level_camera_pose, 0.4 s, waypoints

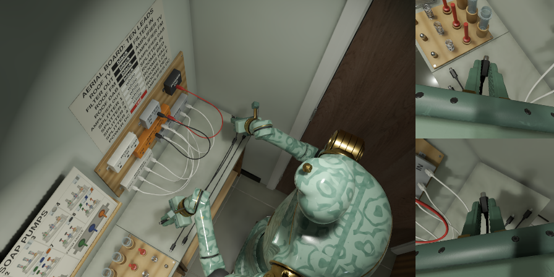R 95 1396 726, -46 69 57, 89 30 35, 14. L -191 1424 298, -67 71 -21, -30 0 95, 14. Base. Camera 1593, -2 91 42, 100 2 0
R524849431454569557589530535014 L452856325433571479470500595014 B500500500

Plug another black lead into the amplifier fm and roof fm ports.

R509815432435565539573542553000 L449836329430571499498499600000
